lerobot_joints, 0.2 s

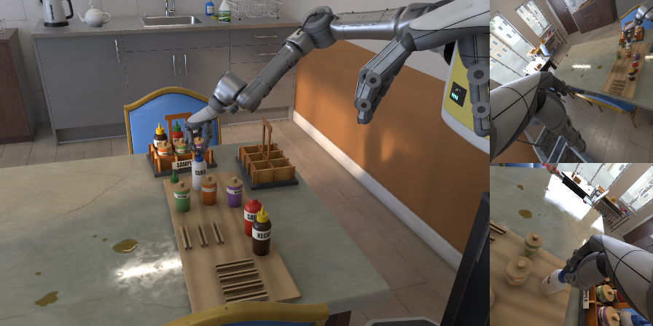R joints 60 65 -92 84 49 -25 57, 731 -415 153, 0 0 -100, 99 11 0, 0, tips 17 42 134, 25 58 135, 6 58 135, -11 45 66. L joints 21 86 27 130 104 -93 25, 453 400 590, 0 0 -100, -91 42 0, 104, tips 9 10 133, 25 -112 135, 7 -113 135, -11 -113 131. Torso joints 836. Base. Camera 694 828 763, -8 -88 -47, -100 8 1
{"right_j1.pos": 60.5, "right_j2.pos": 65.2, "right_j3.pos": -92.0, "right_j4.pos": 83.9, "right_j5.pos": 49.4, "right_j6.pos": -25.1, "right_j7.pos": 56.8, "right_grip.pos": 0, "right_thumb_x.pos": 17.2, "right_thumb_y.pos": 42.0, "right_thumb_z.pos": 133.6, "right_index_x.pos": 25.5, "right_index_y.pos": 58.2, "right_index_z.pos": 135.3, "right_middle_x.pos": 6.4, "right_middle_y.pos": 58.0, "right_middle_z.pos": 134.6, "right_ring_x.pos": -10.7, "right_ring_y.pos": 44.8, "right_ring_z.pos": 66.0, "left_j1.pos": 20.9, "left_j2.pos": 86.1, "left_j3.pos": 26.8, "left_j4.pos": 129.9, "left_j5.pos": 103.5, "left_j6.pos": -93.0, "left_j7.pos": 25.5, "left_grip.pos": 100, "left_thumb_x.pos": 8.8, "left_thumb_y.pos": 10.0, "left_thumb_z.pos": 133.1, "left_index_x.pos": 24.9, "left_index_y.pos": -112.4, "left_index_z.pos": 134.9, "left_middle_x.pos": 6.5, "left_middle_y.pos": -112.6, "left_middle_z.pos": 135.3, "left_ring_x.pos": -11.3, "left_ring_y.pos": -113.2, "left_ring_z.pos": 131.3, "t1.pos": 835.8, "forward.pos": 0.0, "left.pos": 0.0, "turn_left.pos": 0.0}

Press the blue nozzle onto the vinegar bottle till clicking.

{"right_j1.pos": 60.5, "right_j2.pos": 65.2, "right_j3.pos": -92.0, "right_j4.pos": 83.9, "right_j5.pos": 49.5, "right_j6.pos": -25.0, "right_j7.pos": 56.8, "right_grip.pos": 0, "right_thumb_x.pos": 17.1, "right_thumb_y.pos": 43.4, "right_thumb_z.pos": 132.7, "right_index_x.pos": 25.1, "right_index_y.pos": 56.4, "right_index_z.pos": 135.0, "right_middle_x.pos": 6.4, "right_middle_y.pos": 57.8, "right_middle_z.pos": 134.5, "right_ring_x.pos": -10.7, "right_ring_y.pos": 44.8, "right_ring_z.pos": 65.9, "left_j1.pos": 20.9, "left_j2.pos": 86.1, "left_j3.pos": 26.7, "left_j4.pos": 129.9, "left_j5.pos": 103.4, "left_j6.pos": -92.9, "left_j7.pos": 25.5, "left_grip.pos": 100, "left_thumb_x.pos": 8.8, "left_thumb_y.pos": 9.9, "left_thumb_z.pos": 133.1, "left_index_x.pos": 24.9, "left_index_y.pos": -112.5, "left_index_z.pos": 134.8, "left_middle_x.pos": 6.5, "left_middle_y.pos": -112.6, "left_middle_z.pos": 135.3, "left_ring_x.pos": -11.3, "left_ring_y.pos": -113.2, "left_ring_z.pos": 131.3, "t1.pos": 835.9, "forward.pos": -0.1, "left.pos": -0.1, "turn_left.pos": 0.0}
